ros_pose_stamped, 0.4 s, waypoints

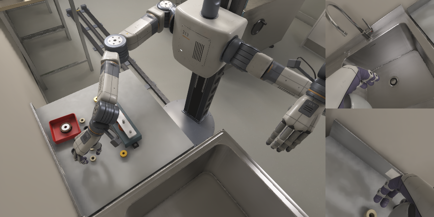R 749 14 882, 0 0 -100, 98 -22 0, 36, tips 15 21 124, 24 72 125, 7 72 125, -10 40 66, -21 39 60. L 323 480 1110, 0 0 -100, -100 0 0, 96, tips 15 12 123, 21 -106 124, 4 -106 125, -13 -107 122, -28 -104 102. Base. Camera 833 411 1673, -46 -36 -81, -67 74 5
right_pose: {position: {x: 0.7486, y: 0.0143, z: 0.8823}, orientation: {x: -0.780, y: -0.626, z: 0.001, w: 0.001}}
right_gripper: {position: 0.0358}
right_thumb: {thumb_x: 0.0152, thumb_y: 0.0215, thumb_z: 0.1242}
right_index: {index_x: 0.0236, index_y: 0.0723, index_z: 0.1252}
right_middle: {middle_x: 0.0065, middle_y: 0.0722, middle_z: 0.1253}
right_ring: {ring_x: -0.0099, ring_y: 0.0404, ring_z: 0.0660}
right_little: {little_x: -0.0212, little_y: 0.0391, little_z: 0.0597}
left_pose: {position: {x: 0.3231, y: 0.4804, z: 1.1102}, orientation: {x: -0.707, y: 0.707, z: 0.000, w: 0.000}}
left_gripper: {position: 0.0960}
left_thumb: {thumb_x: 0.0150, thumb_y: 0.0120, thumb_z: 0.1231}
left_index: {index_x: 0.0211, index_y: -0.1057, index_z: 0.1242}
left_middle: {middle_x: 0.0040, middle_y: -0.1062, middle_z: 0.1253}
left_ring: {ring_x: -0.0126, ring_y: -0.1069, ring_z: 0.1215}
left_little: {little_x: -0.0282, little_y: -0.1044, little_z: 0.1022}
base: {forward: 0.0000, left: 0.0000, turn_left: 0.000}

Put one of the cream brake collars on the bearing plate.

right_pose: {position: {x: 0.7475, y: 0.0153, z: 0.8669}, orientation: {x: -0.780, y: -0.626, z: 0.001, w: 0.000}}
right_gripper: {position: 0.0271}
right_thumb: {thumb_x: 0.0152, thumb_y: 0.0265, thumb_z: 0.1242}
right_index: {index_x: 0.0236, index_y: 0.0683, index_z: 0.1252}
right_middle: {middle_x: 0.0065, middle_y: 0.0672, middle_z: 0.1253}
right_ring: {ring_x: -0.0100, ring_y: 0.0406, ring_z: 0.0665}
right_little: {little_x: -0.0206, little_y: 0.0387, little_z: 0.0597}
base: {forward: 0.0000, left: 0.0001, turn_left: 0.000}
